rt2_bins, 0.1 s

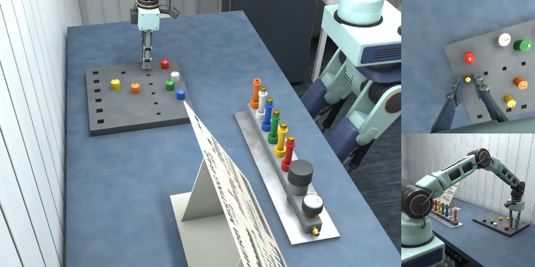R 700 -57 46, 11 0 -99, -2 100 0, 28. Base. Camera 794 1314 834, -15 -77 -62, -98 20 -1

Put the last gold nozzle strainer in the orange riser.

0 128 128 128 128 128 128 235 128 128 128
